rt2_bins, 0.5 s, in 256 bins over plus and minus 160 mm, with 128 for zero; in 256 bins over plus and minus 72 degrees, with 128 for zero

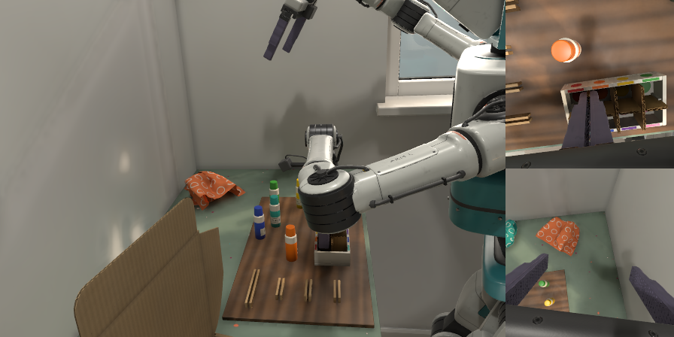R 641 -210 441, 50 0 -87, 0 -100 0, 128. L 397 140 49, -1 0 -100, 29 -96 0, 3. Base. Camera 95 1050 631, 43 -82 -37, -90 -44 -7

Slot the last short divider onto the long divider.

0 128 128 128 128 128 128 0 128 128 128 129 128 128 219 128 128 128
